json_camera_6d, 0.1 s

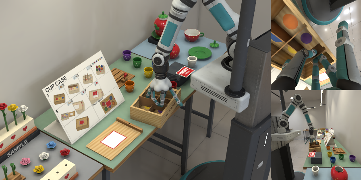R 129 66 2193, 4 87 49, -48 44 -76, 1, tips 0 -8 146, 95 -31 143, 5 6 150, -7 7 147, -89 -29 145. Base. Camera 1435, -1 -81 -59
{"arm": {"position": [0.129, 0.066, 2.193], "rotation": [0.874, 0.207, -0.440, -0.485, 0.441, -0.755], "gripper": 0.001, "thumb": [0.000, -0.008, 0.146], "index": [0.095, -0.031, 0.143], "middle": [0.005, 0.006, 0.150], "ring": [-0.007, 0.007, 0.147], "little": [-0.089, -0.029, 0.145]}, "base": [0.000, 0.000, 0.000]}

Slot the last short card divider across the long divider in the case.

{"arm": {"position": [0.129, 0.077, 2.201], "rotation": [0.874, 0.208, -0.440, -0.485, 0.441, -0.755], "gripper": 0.000, "thumb": [0.000, -0.001, 0.143], "index": [0.099, -0.032, 0.139], "middle": [-0.002, -0.003, 0.144], "ring": [-0.001, 0.001, 0.141], "little": [-0.089, -0.029, 0.145]}, "base": [0.000, 0.000, 0.000]}
